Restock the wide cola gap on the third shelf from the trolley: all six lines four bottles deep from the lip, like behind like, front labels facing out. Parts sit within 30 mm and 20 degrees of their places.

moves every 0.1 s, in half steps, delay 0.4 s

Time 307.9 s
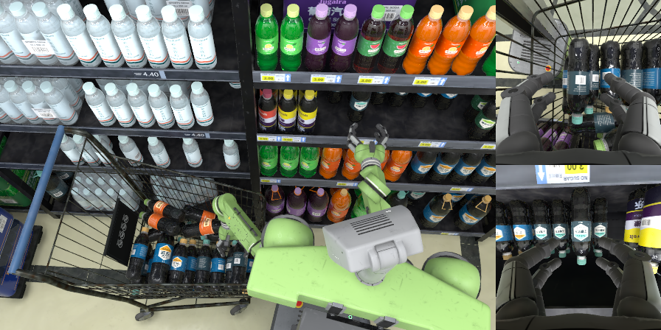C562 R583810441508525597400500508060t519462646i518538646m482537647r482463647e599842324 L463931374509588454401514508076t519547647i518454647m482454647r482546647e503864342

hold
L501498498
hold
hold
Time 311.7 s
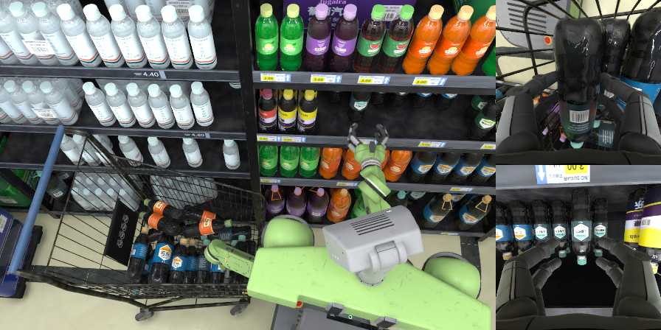C562 R583810441508525597400500508060t519462646i518538646m482537647r482463647e599842324 L466959363527596498404527508060t519538647i518462647m482462647r482539647e512869331

Lt500463486m500550477
hold
L502496499
L501484498
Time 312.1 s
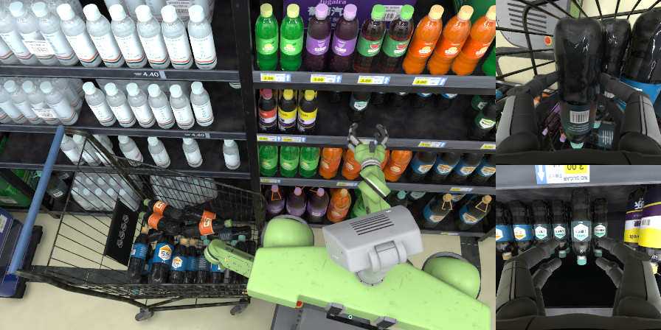C562 R582810441508525597400500508060t519462646i518538646m482537647r482463647e599842324 L466959363527596498404527508056t519536646i518464646m482464646r482536646e512869331

L498468499
L494454500502500501500
L492442498
L490426499
L487412501
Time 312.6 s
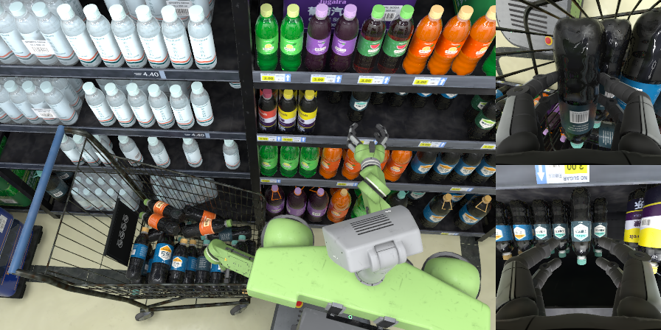C562 R582810441508525597400500508060t519462646i518538646m482537647r482463647e599842324 L466957363528596498404528508056t519536646i518464646m482464646r482536646e512869331

L487408501
L488412499
L490428497
L492448498
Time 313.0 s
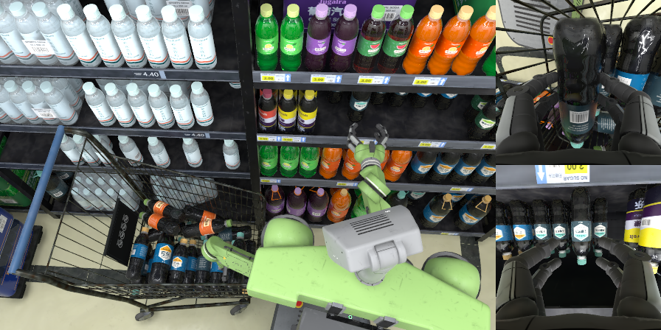C562 R583810441508525597400500508060t519462646i518538646m482537647r482463647e599842324 L464947363527596498404527508056t519536646i518464646m482464646r482536646e514868330

L496472499
hold
hold
hold
